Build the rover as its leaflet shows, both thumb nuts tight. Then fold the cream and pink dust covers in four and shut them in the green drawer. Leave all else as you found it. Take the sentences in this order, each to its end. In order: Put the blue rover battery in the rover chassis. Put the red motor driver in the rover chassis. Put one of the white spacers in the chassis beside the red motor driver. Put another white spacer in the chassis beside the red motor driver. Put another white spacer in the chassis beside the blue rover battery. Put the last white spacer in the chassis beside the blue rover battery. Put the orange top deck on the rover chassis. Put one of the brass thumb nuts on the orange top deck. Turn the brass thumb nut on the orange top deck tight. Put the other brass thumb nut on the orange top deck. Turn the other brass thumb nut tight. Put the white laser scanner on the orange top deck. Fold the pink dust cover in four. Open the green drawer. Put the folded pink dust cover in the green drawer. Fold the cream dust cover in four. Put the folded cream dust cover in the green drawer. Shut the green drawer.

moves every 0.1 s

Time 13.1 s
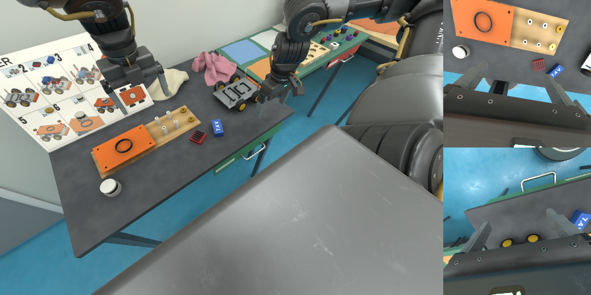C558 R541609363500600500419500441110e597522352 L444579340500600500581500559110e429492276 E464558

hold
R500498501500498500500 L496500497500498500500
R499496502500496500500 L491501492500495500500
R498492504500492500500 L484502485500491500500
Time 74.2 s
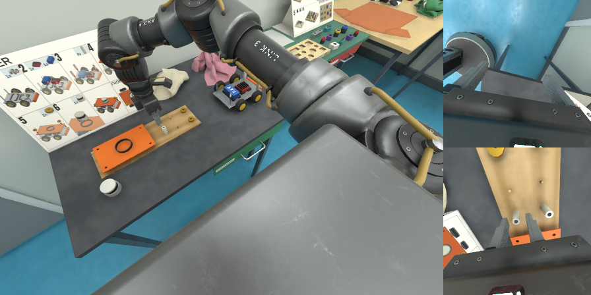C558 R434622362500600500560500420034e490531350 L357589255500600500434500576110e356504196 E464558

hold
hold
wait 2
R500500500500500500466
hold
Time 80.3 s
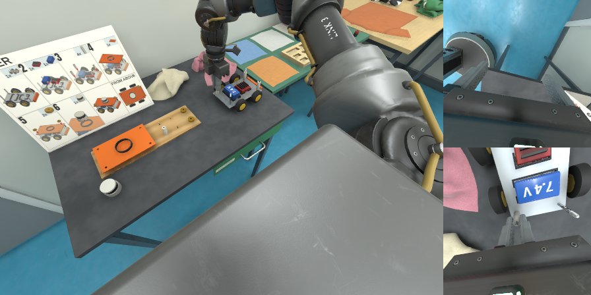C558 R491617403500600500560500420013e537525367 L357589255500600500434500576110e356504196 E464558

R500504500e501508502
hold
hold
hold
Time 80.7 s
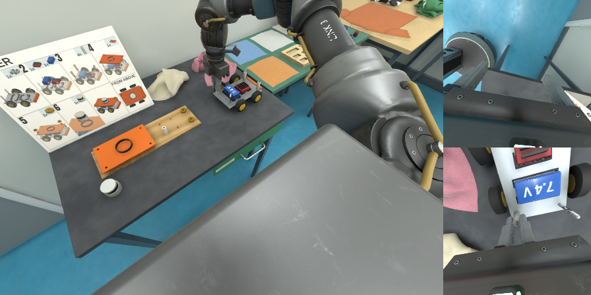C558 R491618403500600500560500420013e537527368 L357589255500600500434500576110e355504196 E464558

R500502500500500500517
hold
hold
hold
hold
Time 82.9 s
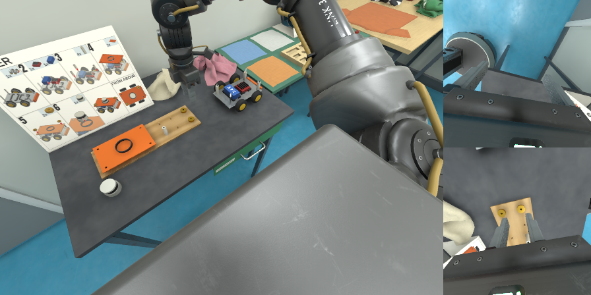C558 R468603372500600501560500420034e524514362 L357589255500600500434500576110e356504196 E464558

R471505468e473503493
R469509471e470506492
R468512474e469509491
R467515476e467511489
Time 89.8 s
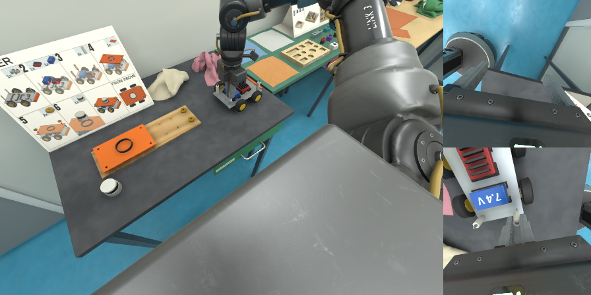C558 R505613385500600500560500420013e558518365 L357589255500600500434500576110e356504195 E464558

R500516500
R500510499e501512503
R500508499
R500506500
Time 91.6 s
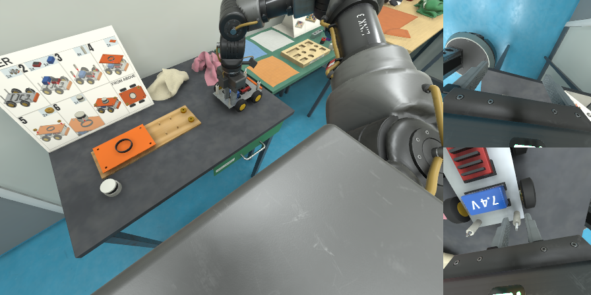C558 R505617385500600500560500420030e558523366 L357589255500600500434500576110e356504196 E464558

R499472499
R496466497500498500509
R488470494500494500500
R479480489499491500506
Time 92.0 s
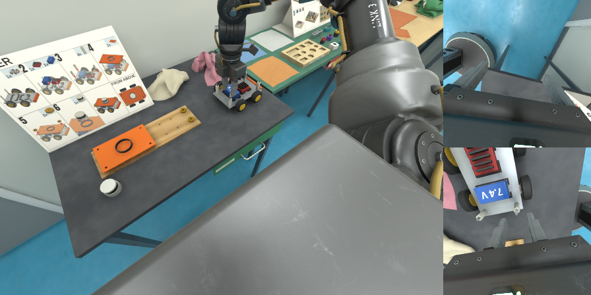C558 R503605384500600501563500423039e557517365 L357589255500600500434500576110e355504196 E464558

R470491485499487500500
R465497482500484500507
R463500481500483500500e466494499
R463500481500483500506e465493497
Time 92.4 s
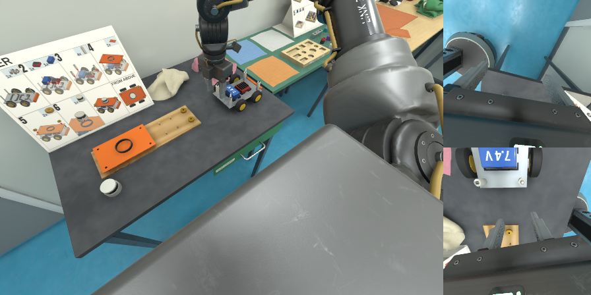C558 R489603377500600500578500438052e546514364 L357589255500600500434500576110e356504196 E464558

R463500481500483500500
R463500480500483500504
R463500480500483500500
R464501481500483500500
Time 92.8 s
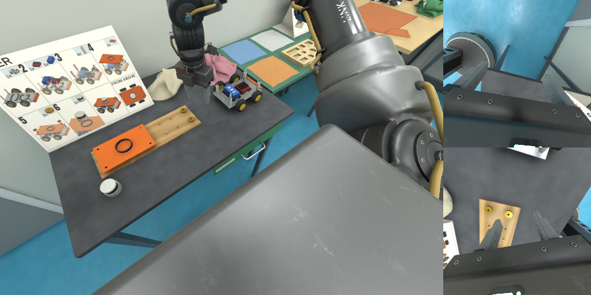C558 R474603369501600500591500459062e531512363 L357589255500600500434500576110e356504196 E464558

R464502481500483501500
R464504481500483501504
R464506481500483500500e464499488
R464506481500483500503
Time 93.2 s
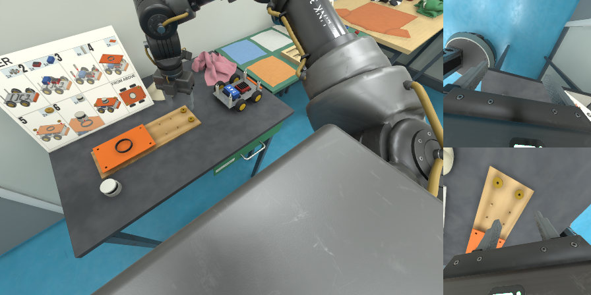C558 R459604361500600500598500482066e516512359 L357589255500600500434500576110e355504196 E464558

R464505481500483500500
R465505481500483501500
R465505481500483500500
R465506480500483500505
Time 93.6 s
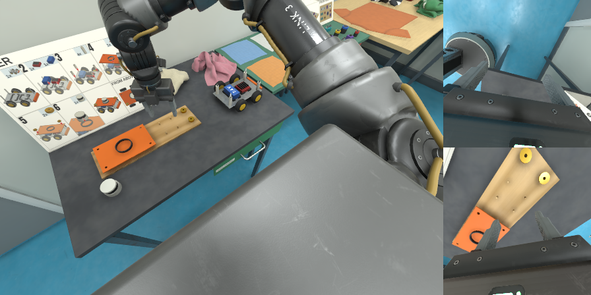C558 R444607353500600500600500507069e502514352 L357589255500600500434500576110e356504196 E464558

R464506480500483500500
R464505481500483501500
R464505481500483501500
R465506481500483500504
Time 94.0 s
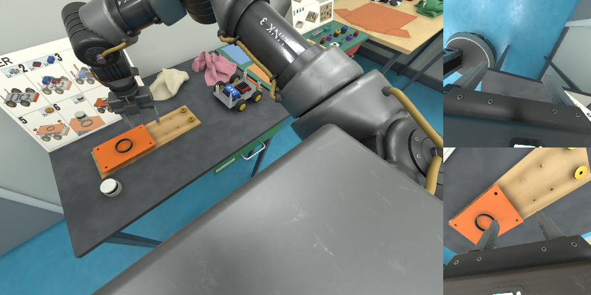C558 R431609346500600500596500528074e488516343 L357589255500600500434500576110e356504196 E464558

R464506481500483500500
R465506481500484501500
R467511481500484501500
R471516483500486500500
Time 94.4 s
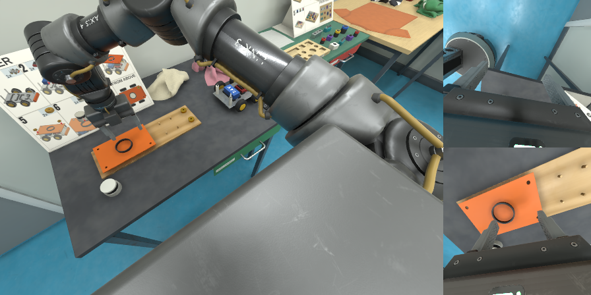C558 R417611338500600500587500550078e474521331 L357589255500600500434500576110e356504196 E464558

R479516488500490500500
R487514492501494501500
R495508496501497501500
R499503499
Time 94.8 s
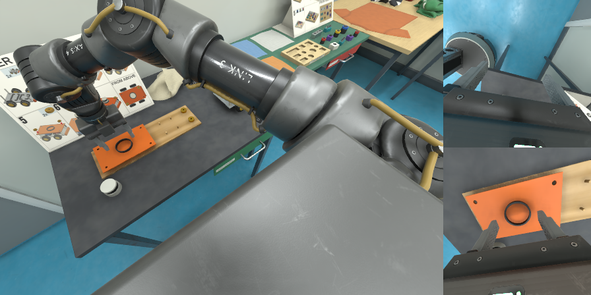C558 R409618333500600500579500561078e468526325 L357589255500600500434500576110e356504196 E464558

hold
R500500500
hold
R500501500500500500497
R500502500500500500497e499507501
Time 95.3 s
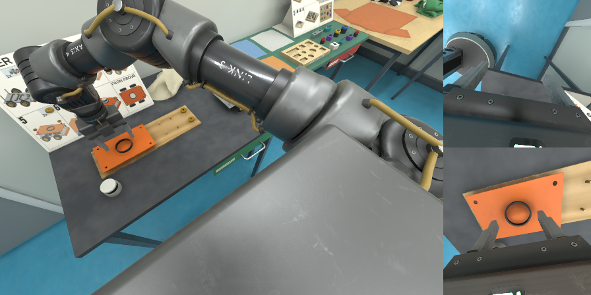C558 R409618333500600501579500562078e468526325 L357589255500600500434500576110e356504196 E464558

R500505501
R501509501
R501511501500500500497
R501511501
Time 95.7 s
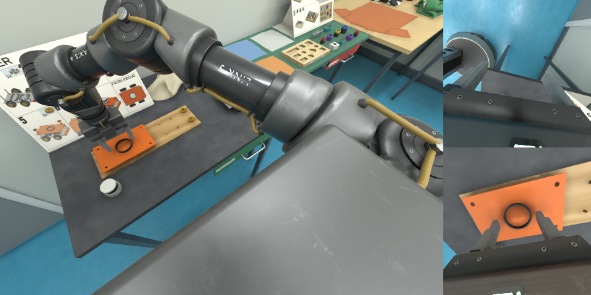C558 R409621333500600500579500561072e468530325 L357589255500600500434500576110e356504196 E464558

R500509501
R500507500
R500504500
R500502500
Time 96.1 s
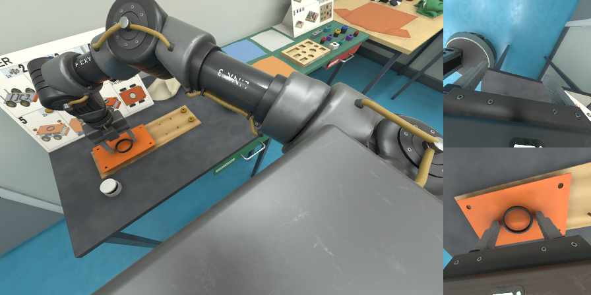C558 R409624334500600500579500561072e468532325 L357589255500600500434500576110e356504196 E464558

hold
hold
hold
R501500500500500500460
R501500500500500500460
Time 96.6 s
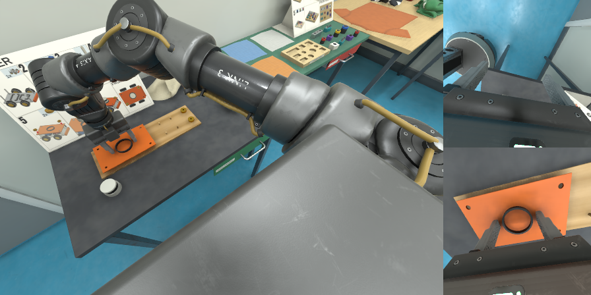C558 R409625334500600500579500562065e468532325 L357589255500600500434500576110e356504196 E464558

R500499500500500500460
R500499500500500500460
R500500500500500500490
R500500500500500500490
R500499500500500500490
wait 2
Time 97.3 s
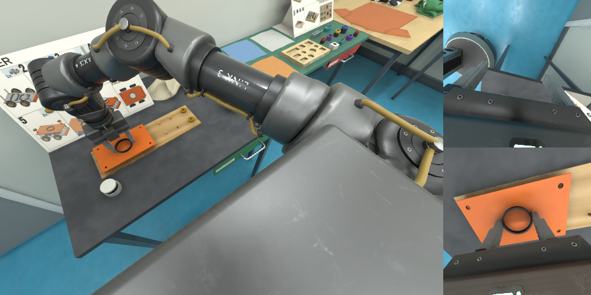C558 R409625334500600500579500561057e467532325 L357589255500600500434500576110e356504196 E464558

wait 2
R501495500
R501489500
R502481501
R505475503
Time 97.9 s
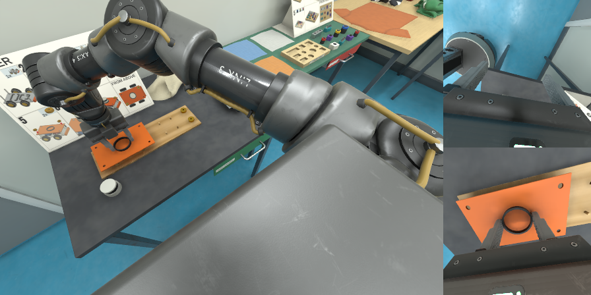C558 R409621334500600500579500562057e468529326 L357589255500600500434500576110e356504196 E464558

R511475507
R519478512
R526483517
R530485520
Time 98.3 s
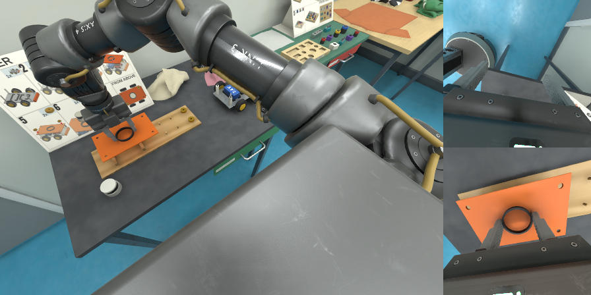C558 R416612338500600501579500562057e475521333 L357589255500600500434500576110e356504196 E464558

R532486522
R533486521
R533486521
R533486521
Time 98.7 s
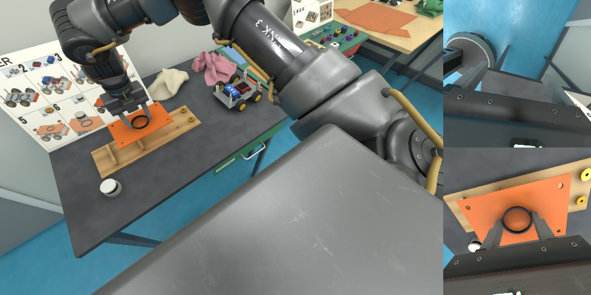C558 R429606347500600501579500562057e488515343 L357589255500600500434500576110e356504196 E464558

R533487522
R533489523
R533493523
R533496523
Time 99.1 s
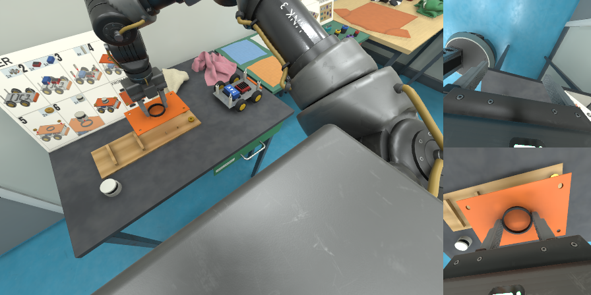C558 R443602356500600501579500562057e501510351 L357589255500600500434500576110e356504196 E464558

R533498523
R534499523
R534499523
R534499524
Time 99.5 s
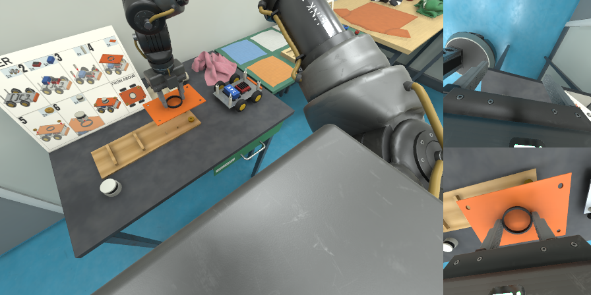C558 R457601366500600500579500562057e514510357 L357589255500600500434500576110e356504196 E464558

R534499523
R534499523
R534499523500501499500
R534499524
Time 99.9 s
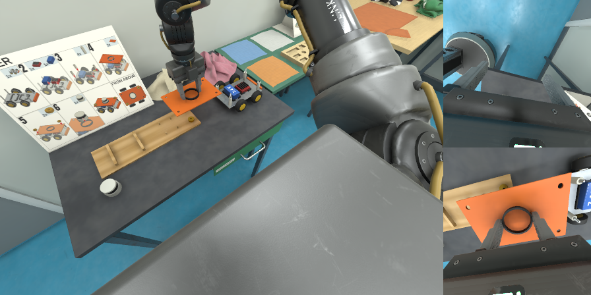C558 R471601376500600500579500561057e527509361 L357589255500600500434500576110e356504196 E464558

R533498523
R533498523
R533499523
R533499523e528507505
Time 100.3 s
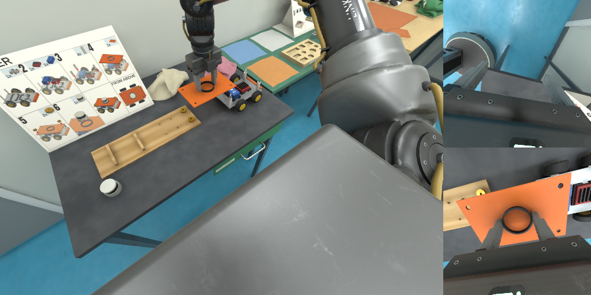C558 R484601386500600500579499561057e538510363 L357589255500600500434500576110e356504196 E464558

R533499523e527507504
R534499523e524504502
R534499523e521502501
R533499523e520501500
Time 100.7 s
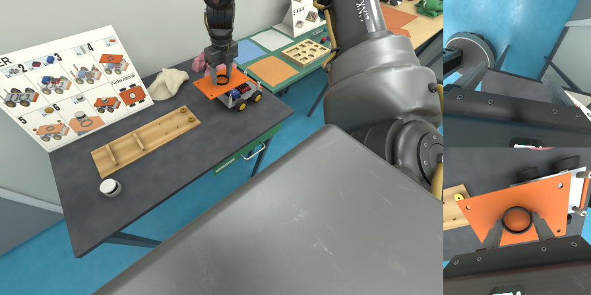C558 R498600395500600500579500561057e548512364 L357589255500600500434500576110e356504196 E464558

R531500522e517501500
R529501520500501500500e515502500
R524503517
R520505514500500500500
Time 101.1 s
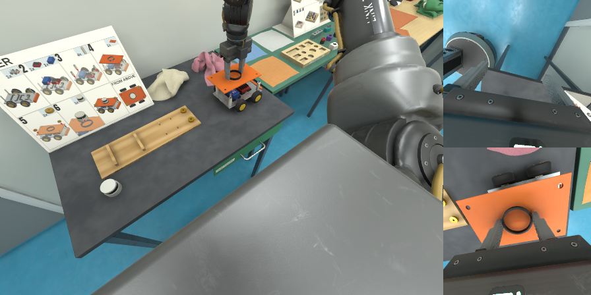C558 R510601404500600500580500560057e554513364 L357589255500600500434500576110e355504196 E464558

R514505510
R509504506
R505502503
hold
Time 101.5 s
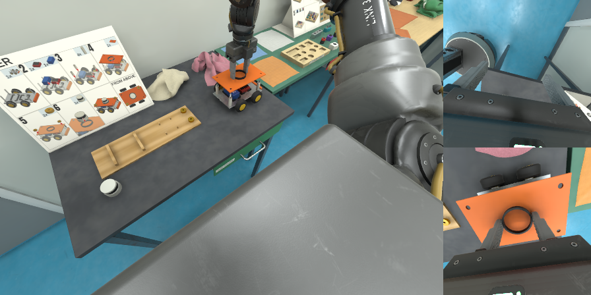C558 R515603407500600500580500561057e556515364 L357589255500600500434500576110e355504196 E464558

hold
hold
R500501500
R500503500
R499505499
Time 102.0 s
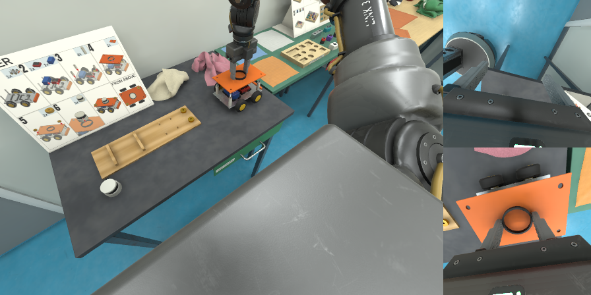C558 R515604407500600500580500561057e556515365 L357589255500600500434500576110e355504196 E464558

R499506499
R500506499
R500505500
R500505500e502508502
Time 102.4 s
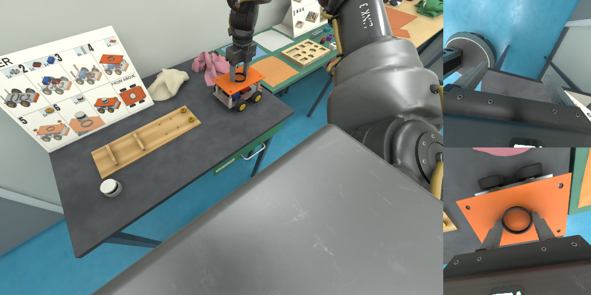C558 R514607407500600500580500561057e556517365 L357589255500600500434500576110e355504196 E464558

R500505500e503510502
R500505500e503509502
R500504500e501507502
R500503500
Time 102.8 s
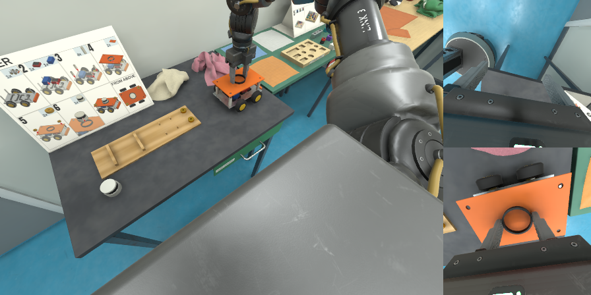C558 R514609407500600500580500561057e556520366 L357589255500600500434500576110e355504196 E464558

R500503499
hold
R500500500
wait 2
R500501500
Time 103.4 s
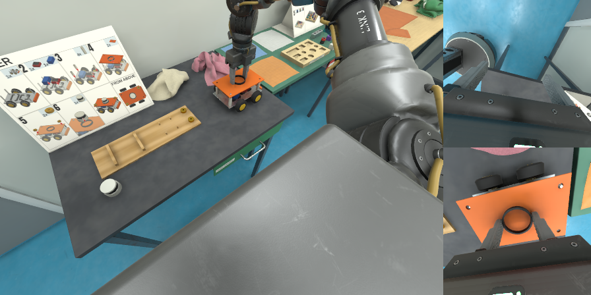C558 R514610407500600500580500561057e556521366 L357589255500600500434500576110e355504196 E464558

R500502500
R500504500
R500505500
R500505500
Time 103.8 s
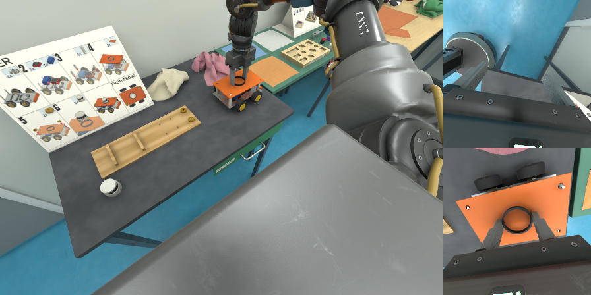C558 R514611407500600500579500561057e556522366 L357589255500600500434500576110e356504196 E464558

R500505500
R500505500
R500504500
hold
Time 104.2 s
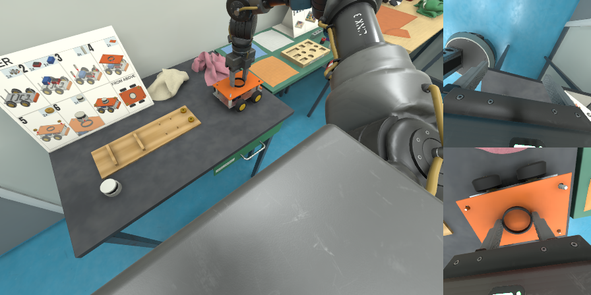C558 R514613407500600500579500561057e556523367 L357589255500600500434500576110e355504196 E464558

hold
R500503500500500500515
hold
hold
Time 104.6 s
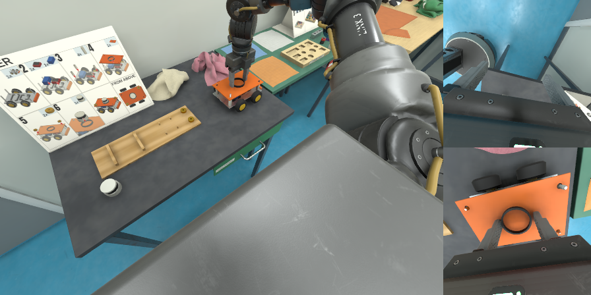C558 R514613407500600500580500561070e556523367 L357589255500600500434500576110e355504196 E464558

hold
R499502499
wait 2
R499494499
R499486499
